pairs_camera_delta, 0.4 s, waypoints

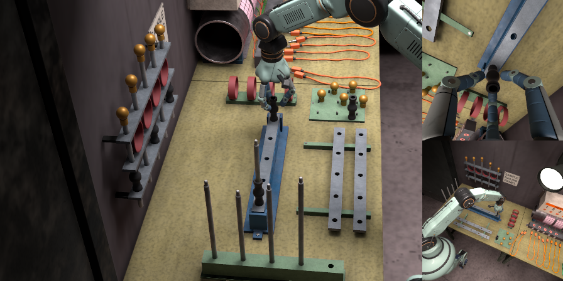R 179 -111 2014, 8 78 62, -98 -5 19, 34, tips 0 -25 147, 22 12 147, -22 13 146. Base. Camera 1319, -8 -78 -63

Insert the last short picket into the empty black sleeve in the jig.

position x=+0 y=-4 z=-4 rotation rx=+0.5 ry=-0.1 rz=+0.0 grip=+4 thumb thumb_x=+0 thumb_y=-1 thumb_z=-1 index index_x=+1 index_y=+0 index_z=-1 middle middle_x=-1 middle_y=+0 middle_z=-1 | base forward=+0 left=+0 turn_left=+0.0
